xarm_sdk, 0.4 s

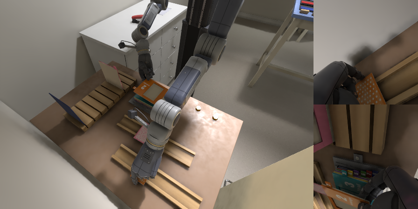R 354 14 76, 51 86 -4, 8 -9 -99, 0, tips 14 39 124, 23 54 125, 5 54 125, -10 43 56, -22 42 51. L 660 263 21, 0 0 -100, -99 -16 0, 57, tips 15 2 125, 15 -97 126, 6 -44 68, -10 -41 61, -21 -40 55. Base. Camera 742 383 571, -48 -38 -79, -63 77 1
right.set_servo_cartesian([354.3, 14.2, 75.7, -92.1, -6.4, -30.7])
right.set_gripper_position(0)
right.move_thumb(14.4, 39.2, 124.0)
right.move_index(22.6, 54.3, 125.1)
right.move_middle(5.1, 53.7, 125.3)
right.move_ring(-10.3, 43.1, 55.8)
right.move_little(-22.0, 41.6, 50.8)
left.set_servo_cartesian([659.8, 262.7, 21.0, -180.0, 0.0, -80.5])
left.set_gripper_position(508)
left.move_thumb(14.9, 2.1, 124.6)
left.move_index(14.9, -97.0, 126.0)
left.move_middle(6.2, -43.7, 68.5)
left.move_ring(-9.9, -40.9, 61.3)
left.move_little(-21.0, -40.2, 55.4)
base.move(0.0, 0.0, 0.0)

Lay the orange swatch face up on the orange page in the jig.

right.set_servo_cartesian([353.4, 17.3, 80.1, -98.6, -11.1, -29.7])
right.move_thumb(16.1, 59.2, 116.0)
right.move_index(20.9, 44.2, 121.0)
right.move_middle(5.0, 44.5, 120.9)
right.move_ring(-10.6, 42.6, 55.5)
right.move_little(-21.4, 41.1, 51.1)
left.set_servo_cartesian([659.9, 262.7, 21.2, -180.0, 0.0, -80.5])
left.set_gripper_position(376)
left.move_thumb(14.9, -1.9, 124.6)
left.move_index(14.9, -94.4, 127.1)
left.move_middle(6.2, -43.7, 68.4)
left.move_ring(-10.1, -41.0, 61.4)
left.move_little(-20.5, -40.1, 55.4)
